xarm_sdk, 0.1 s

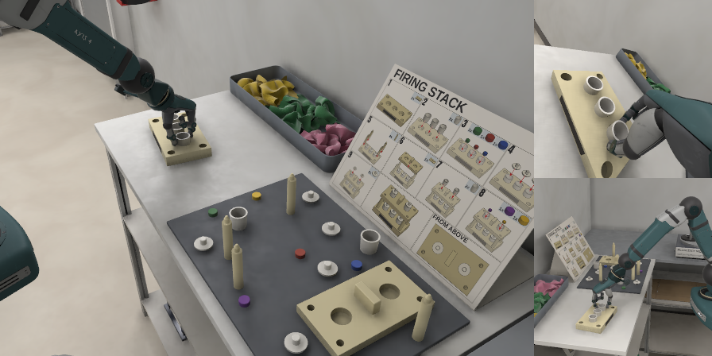R 587 6 43, 0 0 -100, 100 -2 0, 21, tips 15 21 124, 15 70 125, 7 44 63. Base. Camera -92 -845 688, 62 52 -59, 65 -76 0
arm.set_servo_cartesian([587.0, 5.8, 43.4, 179.8, -0.1, 88.8])
arm.set_gripper_position(185)
arm.move_thumb(15.1, 20.7, 124.2)
arm.move_index(14.9, 69.5, 125.4)
arm.move_middle(6.6, 43.7, 63.2)
base.move(0.0, 0.0, 0.0)

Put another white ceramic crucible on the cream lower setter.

arm.set_servo_cartesian([586.2, 3.8, 55.3, 179.8, -0.1, 88.7])
arm.set_gripper_position(257)
arm.move_thumb(15.1, 14.7, 124.2)
arm.move_index(14.9, 77.5, 125.5)
arm.move_middle(6.6, 43.7, 68.2)
base.move(0.2, 0.0, 0.0)
